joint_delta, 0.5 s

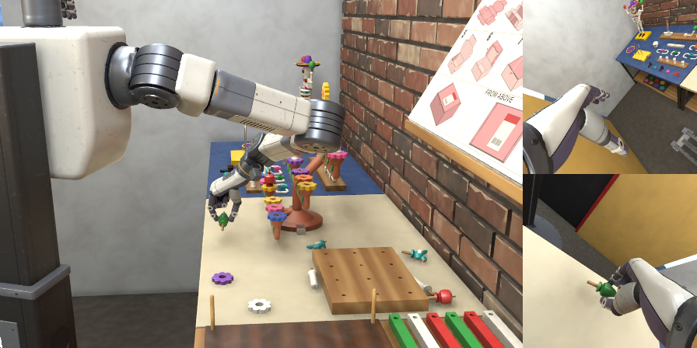R joints 55 56 -83 95 -71 51 94, 463 -203 59, 13 7 -99, -24 97 3, 12, tips 15 28 124, 15 67 125, 7 43 67, -10 41 59, -21 40 54. L joints 120 54 -78 92 86 -97 37, 549 299 587, 0 0 -100, -100 0 0, 96, tips 15 12 123, 21 -106 124, 4 -106 125, -13 -107 122, -28 -104 102. Torso joints 760. Base. Camera -920 -696 601, 93 26 -28, 27 -96 -1

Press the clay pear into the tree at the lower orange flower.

R274620699586793295110488t502517495i503483495m500501496r500501497l500501498 L500500500501500500500500 B500500500
